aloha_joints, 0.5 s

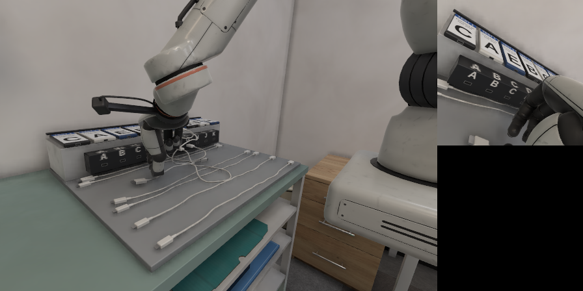R joints -45 28 118 -92 54 118, 564 266 47, 18 -10 -98, 89 -41 21, 2, tips 25 49 155, 25 85 157, 9 61 105, -14 57 94, -30 56 84. Torso joints 507. Base. Camera 122 546 254, 62 -74 -27, -76 -65 5
[-0.780, 0.483, 2.060, -1.606, 0.949, 2.058, 0.02, 0.025, 0.049, 0.155, 0.025, 0.085, 0.157, 0.009, 0.061, 0.105, -0.014, 0.057, 0.094, -0.030, 0.056, 0.084, 0.507, 0.000, 0.000, 0.000]

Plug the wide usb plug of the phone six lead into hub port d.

[-0.664, 0.405, 2.171, -1.811, 0.642, 2.122, 0.02, 0.025, 0.049, 0.155, 0.025, 0.085, 0.157, 0.009, 0.061, 0.105, -0.014, 0.057, 0.094, -0.030, 0.056, 0.084, 0.507, 0.000, 0.000, 0.000]
